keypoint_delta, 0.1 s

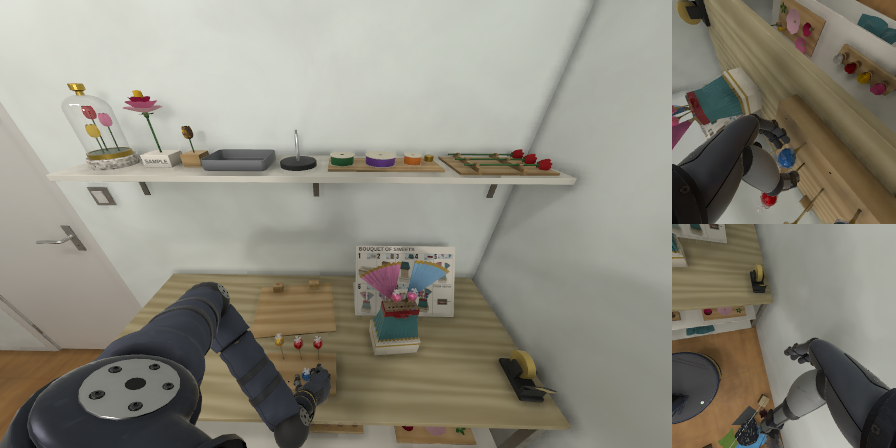R 472 402 -71, -32 91 -28, 69 42 59, 96, tips 15 -12 123, 21 106 124, 4 106 125, -13 107 122, -28 104 102. L -86 750 335, -45 53 72, -89 -37 -28, 44, tips 15 -18 124, 24 -76 125, 6 -76 125, -10 -40 66, -21 -39 59. Base. Head 34 32. Camera 845, 0 52 85, 100 0 0

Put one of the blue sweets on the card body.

R500500500t500500500 L500500500510503502491495496t500494500i500505500m500505500r500500500l500500500 B500500500 E499500
